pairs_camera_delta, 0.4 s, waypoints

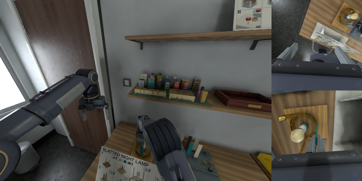R 45 400 674, 0 91 41, -31 39 -87, 4. L -210 145 484, 0 91 41, 100 -2 5, 110. Base. Camera 1592, 0 -91 -41

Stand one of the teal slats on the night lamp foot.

R: position x=+0 y=+2 z=+1 rotation rx=-0.1 ry=-0.2 rz=+0.1 grip=+14 | L: position x=+0 y=+0 z=+0 rotation rx=+0.0 ry=+0.0 rz=+0.0 | base forward=+0 left=+0 turn_left=+0.0
